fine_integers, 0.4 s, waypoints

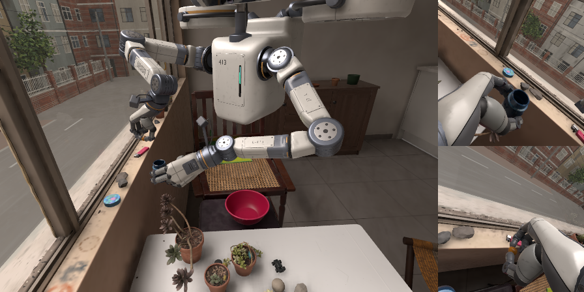R 403 -125 294, 1 -1 -100, 25 -97 1, 2, tips 18 34 106, 18 58 107, 6 44 67, -10 41 60, -22 41 55. L 430 -4 236, 16 -87 -47, -98 -18 -1, 40, tips 14 -18 124, 24 -73 125, 7 -74 125, -10 -43 56, -22 -42 51. Camera 736 543 618, -65 -62 -45, -68 73 -3
40282,-12542,29390,31072,4008,183,245,1761,3356,10595,1832,5839,10748,628,4364,6748,-1037,4133,5980,-2175,4067,5458,42976,-357,23563,17253,-14427,10390,4004,1449,-1840,12429,2407,-7259,12537,693,-7428,12528,-1006,-4317,5552,-2186,-4191,5090

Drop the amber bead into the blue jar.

41745,-5081,29273,30572,7150,64,16,1759,3466,10503,1834,5560,10623,621,4364,6782,-1055,4152,5940,-2098,4015,5491,43001,-339,23564,17257,-14419,10381,2552,1741,-4340,11828,2277,-6038,12313,652,-6208,12132,-1020,-4348,5532,-2146,-4189,5087
